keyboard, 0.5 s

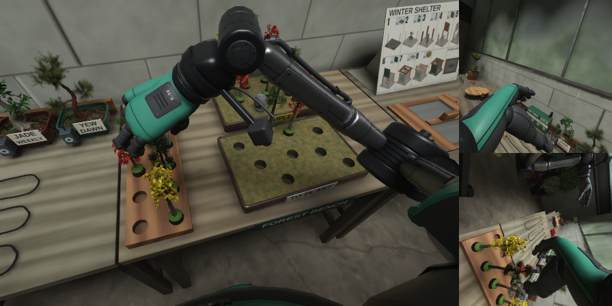R -124 283 261, -31 85 42, -81 0 -59, 56, tips 15 11 124, 24 82 125, 6 82 126, -10 40 66, -22 39 60. L -553 123 27, 1 43 90, 90 40 -20, 96, tips 15 12 123, 21 -106 124, 4 -106 125, -13 -107 122, -28 -104 102. Base. Head -17 48. Camera 1382, 1 78 63, 100 -1 0

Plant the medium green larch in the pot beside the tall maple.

R> a8 f20 w10
